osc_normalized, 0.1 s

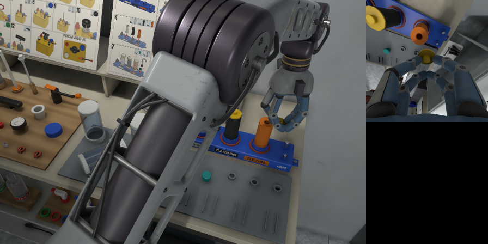R 889 -232 184, -19 -8 -98, 39 -92 0, 21, tips 18 -17 147, 18 19 147, -18 4 145, -18 -6 145. Camera 287 -162 748, 66 21 -72, 32 -95 2

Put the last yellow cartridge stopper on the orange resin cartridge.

[0.041, 0.034, -0.034, 0.003, 0.003, 0.036, 0.90, 0.000, 0.000, 0.000, 0.000, 0.000, 0.000, 0.000, 0.000, 0.000, 0.000, 0.000, 0.000]
